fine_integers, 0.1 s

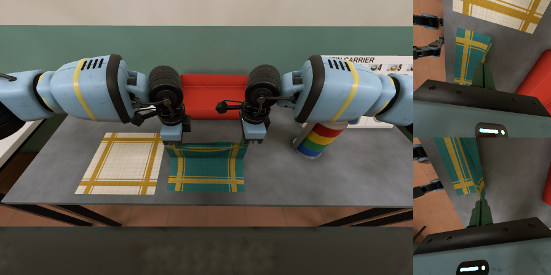R 461 -121 151, 2 0 -100, 100 0 2, 2. L 456 88 153, 3 1 -100, 100 -1 3, 2. Base. Head 0 52. Camera 160 0 562, 62 0 -79, 0 -100 0
46132,-12087,15124,22100,22139,139,167,45595,8823,15272,22177,22051,355,170,0,0,0,8,9064

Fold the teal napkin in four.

45096,-12091,14004,21721,21755,946,0,44689,8821,14144,21831,21603,1189,0,0,14,0,15,9063
